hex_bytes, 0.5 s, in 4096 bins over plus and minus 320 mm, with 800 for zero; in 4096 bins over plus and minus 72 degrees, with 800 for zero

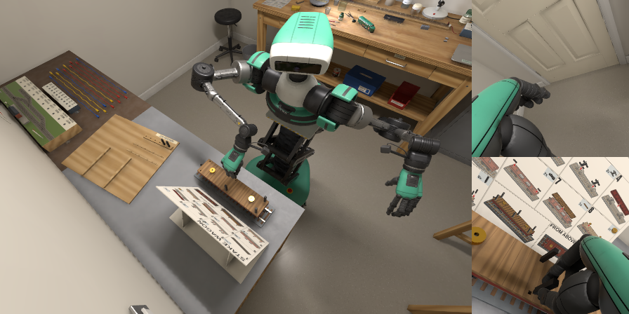R -52 858 467, -3 100 -2, -67 -3 -74, 0, tips 15 36 124, 16 55 126, 6 44 67, -9 40 59, -21 40 53. L 525 797 321, 0 100 1, 26 -1 97, 96, tips 15 12 123, 21 -106 124, 4 -106 125, -13 -107 122, -28 -104 102. Base. Camera 1826, -5 84 55, 100 5 0

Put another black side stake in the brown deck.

8008008087F87FE808FFF8008008008008008008018077EB7FA80B7F47FD8077F0800800800800800800000800800800800800800800800800800800800800800800800800800
